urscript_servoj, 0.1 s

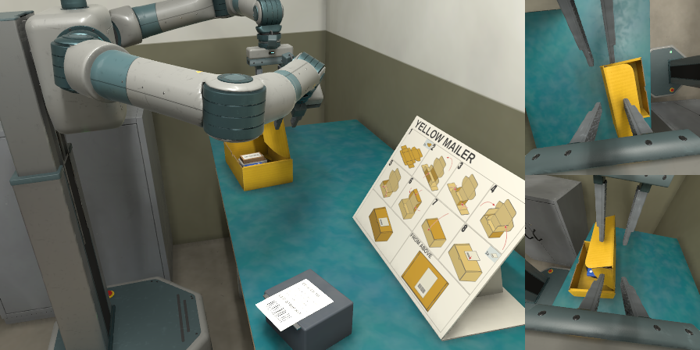R joints 82 54 -88 110 114 -52 -45, 565 -129 197, 0 71 -71, 100 0 0, 38. L joints 100 15 -94 100 99 -87 -6, 555 -18 228, 0 0 -100, -100 0 0, 51. Torso joints 718. Base. Camera 232 -1268 612, 20 88 -44, 97 -24 -5
servoj([1.4387, 0.9498, -1.5295, 1.9215, 1.9944, -0.9153, -0.7831]) # right
rq_move(179) # right
servoj([1.7379, 0.2538, -1.6405, 1.7399, 1.7268, -1.5162, -0.0976]) # left
rq_move(153) # left
set_torso([0.718])
set_base([0.000, 0.000, 0.0000])

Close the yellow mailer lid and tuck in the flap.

servoj([1.5315, 1.0010, -1.5884, 1.9835, 1.9421, -1.0020, -0.7104]) # right
servoj([1.7385, 0.2560, -1.6408, 1.7420, 1.7234, -1.5149, -0.0985]) # left
set_torso([0.715])
